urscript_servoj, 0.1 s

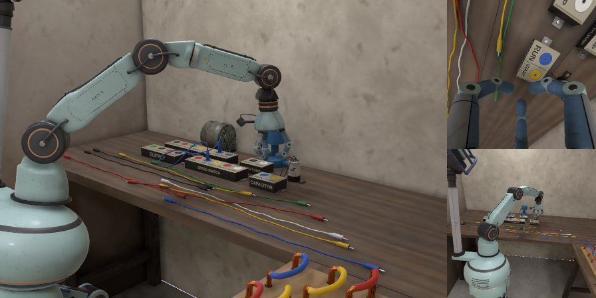R joints 39 38 60 5 70 -35, 482 -403 109, 1 -7 -100, 100 -8 2, 28, tips 0 -22 133, 19 11 133, -19 11 133. Torso joints 134. Base. Camera -760 -1315 560, 72 64 -26, 66 -75 -1
servoj([0.6843, 0.6649, 1.0419, 0.0857, 1.2227, -0.6157])
rq_move(205)
set_thumb([0.000, -0.022, 0.133])
set_index([0.019, 0.011, 0.133])
set_middle([-0.019, 0.011, 0.133])
set_torso([0.134])
set_base([0.000, 0.000, 0.0000])

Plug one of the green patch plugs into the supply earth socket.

servoj([0.7507, 0.7291, 0.9599, 0.0886, 1.2350, -0.3630])
rq_move(204)
